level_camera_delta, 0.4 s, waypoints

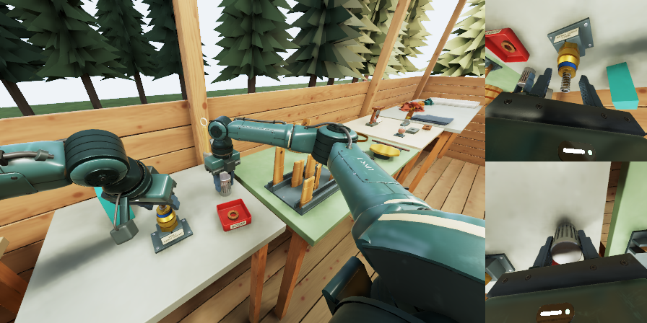R -64 367 475, 0 100 0, 74 0 67, 45. L -194 290 297, 0 88 48, -100 0 0, 53. Base. Camera 1199, 0 50 87, 100 0 0

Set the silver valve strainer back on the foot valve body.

R491440488500493500491 L497467472 B500500500
